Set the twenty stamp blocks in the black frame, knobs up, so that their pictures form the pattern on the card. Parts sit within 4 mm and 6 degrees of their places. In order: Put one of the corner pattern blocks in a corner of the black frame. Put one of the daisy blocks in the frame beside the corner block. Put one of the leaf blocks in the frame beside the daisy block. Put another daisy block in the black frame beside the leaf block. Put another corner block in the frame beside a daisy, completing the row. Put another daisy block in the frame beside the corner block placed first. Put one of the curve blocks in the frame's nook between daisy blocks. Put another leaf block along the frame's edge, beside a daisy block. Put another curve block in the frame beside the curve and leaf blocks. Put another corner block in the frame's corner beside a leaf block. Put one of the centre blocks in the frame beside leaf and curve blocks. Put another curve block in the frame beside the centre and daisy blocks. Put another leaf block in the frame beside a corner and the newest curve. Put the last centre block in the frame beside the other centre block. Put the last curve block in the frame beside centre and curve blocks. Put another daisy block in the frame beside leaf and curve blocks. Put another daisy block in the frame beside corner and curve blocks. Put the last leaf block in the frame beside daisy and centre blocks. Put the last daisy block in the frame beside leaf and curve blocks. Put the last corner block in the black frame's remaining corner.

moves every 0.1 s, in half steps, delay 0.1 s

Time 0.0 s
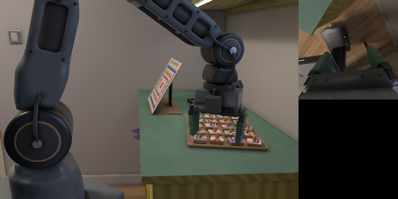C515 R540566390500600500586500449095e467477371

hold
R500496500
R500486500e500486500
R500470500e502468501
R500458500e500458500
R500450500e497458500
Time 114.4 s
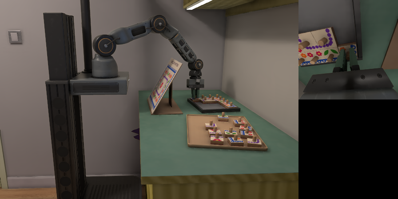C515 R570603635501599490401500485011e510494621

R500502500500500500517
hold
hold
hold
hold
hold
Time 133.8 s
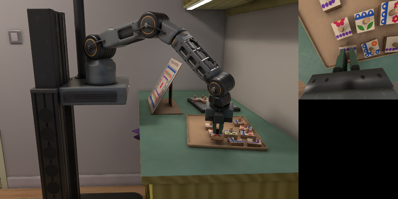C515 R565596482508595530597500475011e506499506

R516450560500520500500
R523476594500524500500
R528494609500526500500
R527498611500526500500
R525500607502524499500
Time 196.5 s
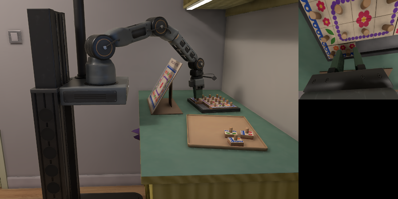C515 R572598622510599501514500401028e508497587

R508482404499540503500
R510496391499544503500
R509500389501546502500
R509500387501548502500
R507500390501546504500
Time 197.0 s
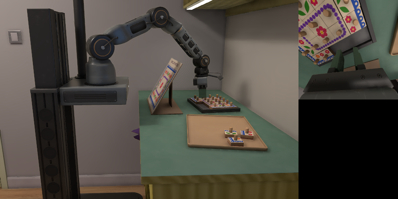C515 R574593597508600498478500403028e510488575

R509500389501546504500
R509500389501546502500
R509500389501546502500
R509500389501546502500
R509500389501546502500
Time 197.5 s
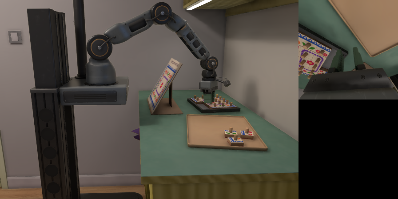C515 R577593566505600497438501422028e513485559

R509500389501546502500
R510500391501546502500
R508500392501546502500
R508500392501546502500
R509500389503546501500
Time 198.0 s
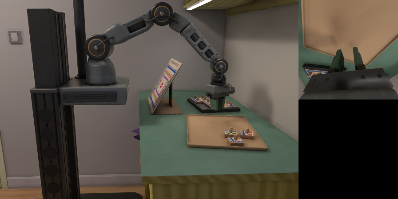C515 R579593536501600497410500456028e514487543

R509500389502546499500
R510500391502546499500
R508504398500544500500
R507508409500540500500
R506512430502534499500
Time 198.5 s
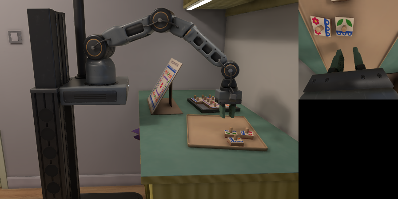C515 R582593506500600499400500499028e515495528

R504518454502524499500
R503518478500514500500
R501512491
R499506498
hold
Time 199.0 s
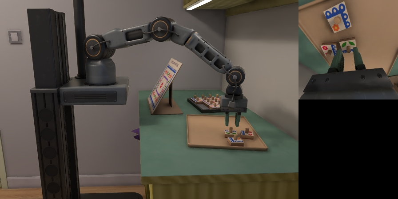C515 R583597495500600500402499519028e515503521

hold
hold
R501510502
R501520502
R500524500
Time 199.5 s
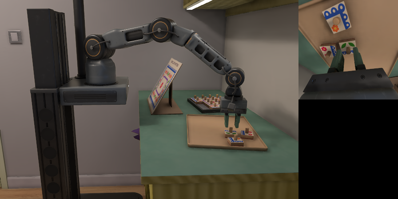C515 R582599495500600500402500519028e515504521

R500522500
R500518500
R500512500
hold
hold
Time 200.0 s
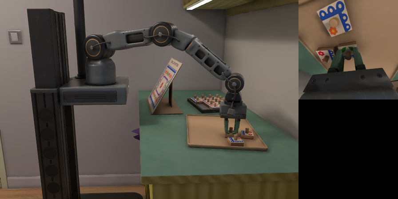C515 R582604495500600500402500519028e516508521

hold
R500500500500500500472
hold
hold
hold
hold
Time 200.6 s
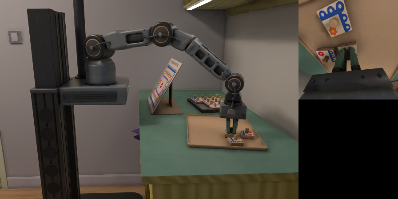C515 R582604495500600500402500519013e516508521

hold
R500490500
R500474500
R499452504500494500500
R497434511500484500500
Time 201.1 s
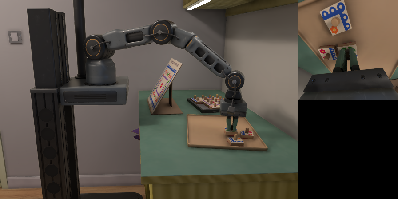C515 R582600495500600500402500518011e516506521

R497438535500472500500
R494462570501462502500
R494484595501456502500
R493494604500454500500
R493498604500454500500
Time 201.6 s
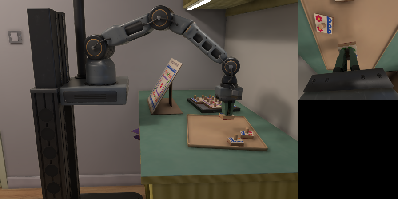C515 R581589512500600500401499486011e514492529

R491500604500452500500
R491502604500452500500
R493500604502454499500
R492500602503454501500
R493500604501454502500
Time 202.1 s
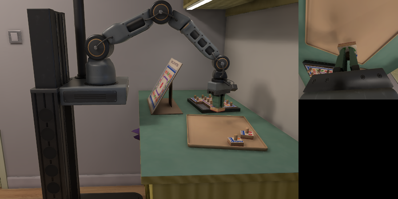C515 R579589540500600500417500444011e513485543

R491500606500454500500
R493498604500454500500
R492500602500454500500
R492500602502454499500
R492500602502454499500
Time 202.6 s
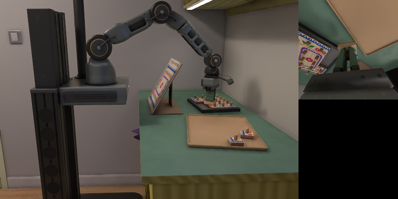C515 R577589569500600499450499414011e512484558

R492500602501454502500
R493500604501454502500
R493500604500454500500
R492502596500456500500
R493504585502458499500
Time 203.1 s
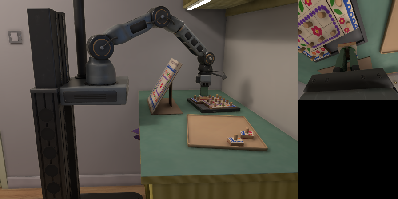C515 R574589598500600499492499400011e511488573

R494508565502466499500
R498512545502476499500
R498512526500486500500
R499510511
hold
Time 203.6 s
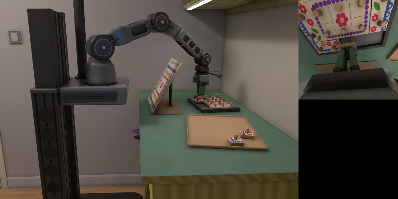C515 R573592611500600500516500401011e510494581

hold
hold
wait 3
R500514500
R500528500
R500536500
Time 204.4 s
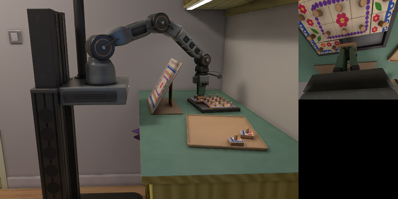C515 R573593611500600500516500401011e510495581

R502534499
R502530499
R500522500
R499514503
R498508507
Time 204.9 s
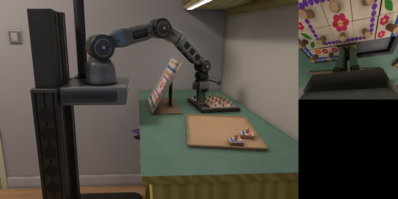C515 R574602611500600500516500401011e512501582

R499504504
R500504500
hold
hold
hold
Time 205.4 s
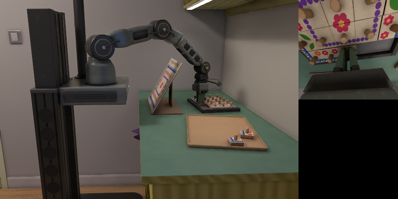C515 R573603612500600500516500401011e512502582

R500502500500500500517
hold
hold
hold
hold
hold
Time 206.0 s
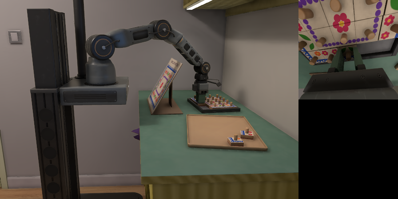C515 R573604612500600500516500401028e512502582

R499490498
R499472498
R504458486500502500500
R508454466501506497500
R513462439501508496500
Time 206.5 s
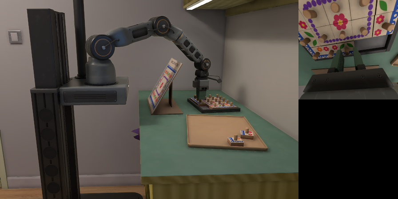C515 R574597610500600500515500401028e512498581

R518480416501508496500
R522496402501510496500
R523500398501512496500
R521500400499510496500
R521500400499510496500
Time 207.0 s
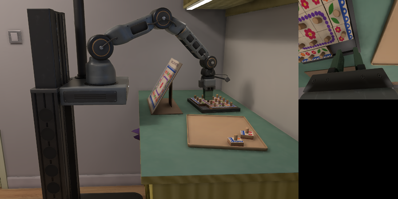C515 R579593585505600500505500400028e513490569

R523500398501510496500
R522500396500510494500
R522498396498510494500
R523498398498510494500
R523500398499510496500
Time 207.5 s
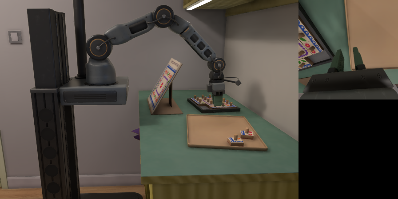C515 R585593557509600500496500400028e515489555

R523500398499512496500
R521500398500512494500
R521500398500510494500
R523500398498510494500
R525500397499510496500
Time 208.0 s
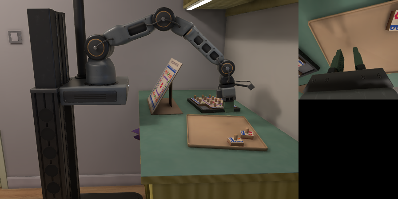C515 R591593529514599498486500401028e516492541

R523500398499510496500
R522500396498512494500
R519502405498512494500
R517504418498510494500
R514508436498508494500
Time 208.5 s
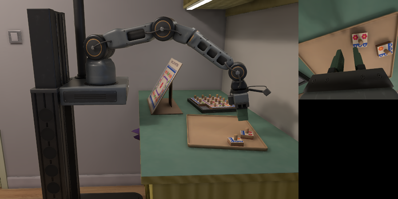C515 R597594502518598496475500403028e517502527

R511514456499506496500
R506514475499504498500
R503510489
hold
hold
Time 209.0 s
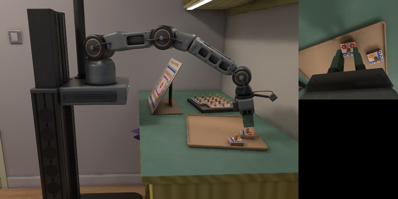C515 R599597493520598495472500404028e517511522

hold
hold
R500510500
R500520500
R500524500
R500524500
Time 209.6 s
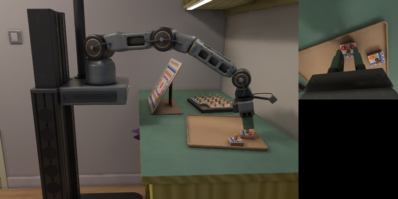C515 R599599493520598494472500404028e517513522

R500518500
R498512501
R500504500
hold
hold
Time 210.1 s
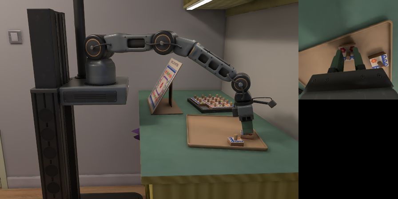C515 R599603493520598494472500404028e518516522

R500500500500500500472
hold
hold
hold
hold
hold
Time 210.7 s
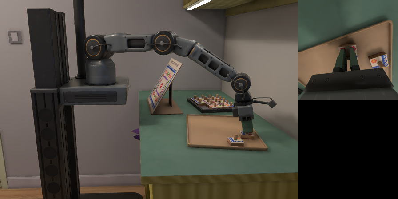C515 R599603493520598494472500404012e518516522

R500490500
R500472500
R499450504
R496434512500496500500
R491438537500492500500
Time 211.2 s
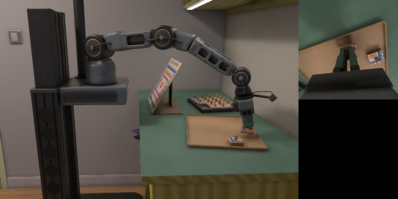C515 R599595494520598494472500404011e517511522

R485460575500488500500
R481484599501488502500
R479496606501488502500
R476500605500488500500
R476500605500488500500
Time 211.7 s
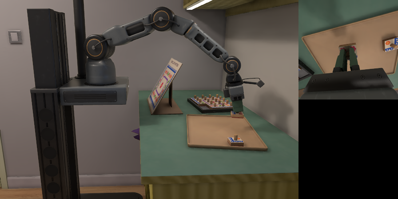C515 R594588516520598496482500402011e515493532

R477500607500488500500
R478500604500490500500
R478500604500490500500
R478500604501488502500
R478500604501488502500
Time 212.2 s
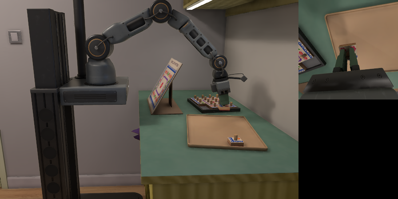C515 R588588545521598498493499400011e513484546

R478500604502488499500
R477500607502488499500
R477500607500488500500
R479500606500488500500
R478500604500488500500
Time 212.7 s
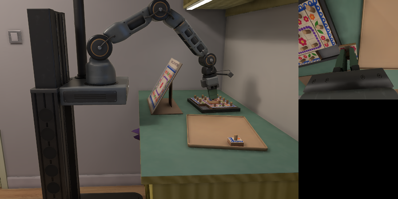C515 R581588575521598500504499400011e510481561

R480502597501488502500
R481504587503488501500
R485508568502490499500
R490512546500494500500
R494514527500496500500
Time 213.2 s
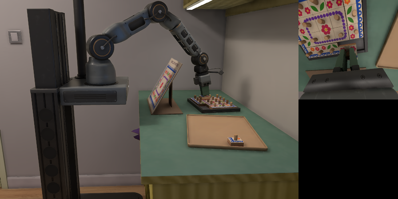C515 R577589597521598503515500401011e508482573

R499510511
hold
R500502500
hold
hold
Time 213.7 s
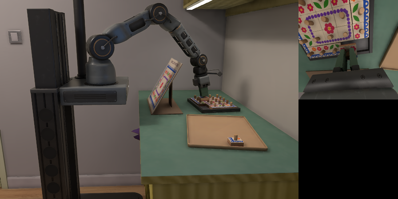C515 R576591600520598503516500401011e508484575

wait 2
R500514500
R500528500
R500536500
R500534500
R500530500
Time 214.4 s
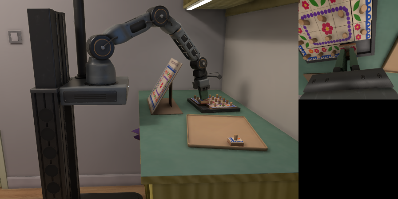C515 R576596600520598503516500401011e510488576

R500522500
R498514501
R499508503
R499506503
R501504502
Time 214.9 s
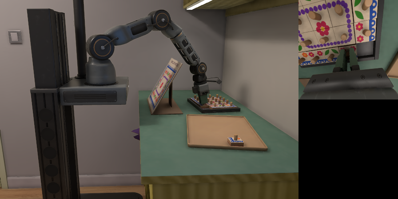C515 R576602600521598503516500401011e511492576

R500504500
hold
hold
R500504500500500500517
hold
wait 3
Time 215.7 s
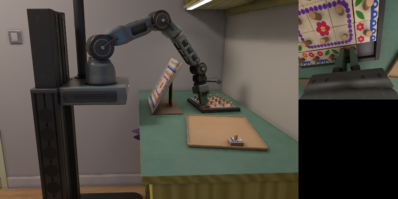C515 R576603600520598503516500401018e511492577

hold
hold
hold
R500488500
R500472500
R499458485
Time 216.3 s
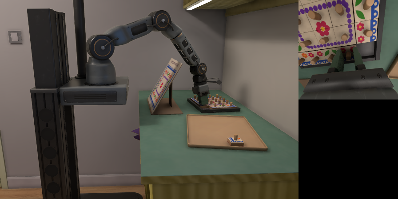C515 R576602600520598503516500401028e511492577

R500454462499502503500
R505462433
R506484410501504502500
R505496395499506503500
R506500391499504503500
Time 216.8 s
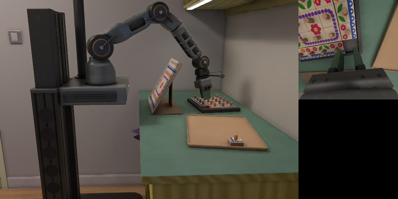C515 R577592587519598503514500401028e509483569

R504500393499504503500
R504502391499504503500
R506500392499504503500
R506500392499504503500
R506500391501506502500
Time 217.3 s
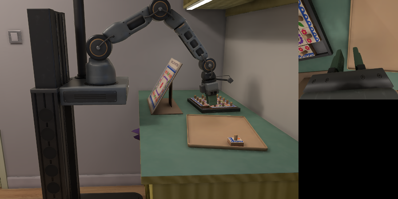C515 R578592557517598501510500401028e511481553

R504500393501506502500
R504500391499504503500
R504500393499504503500
R507500394499504503500
R506500392499504503500
